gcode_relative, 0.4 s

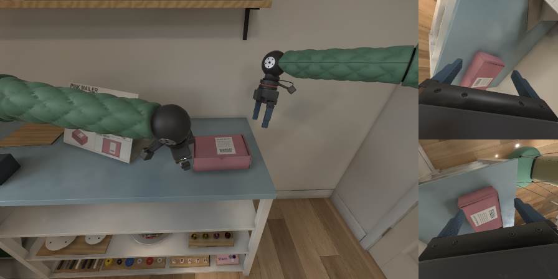R 782 -225 197, -26 17 -95, -97 -3 26, 110. L 623 72 181, 57 2 -82, 77 33 55, 110. Base. Head -2 35. Camera 151 -4 561, 81 -3 -58, -3 -100 0

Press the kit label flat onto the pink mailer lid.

M2
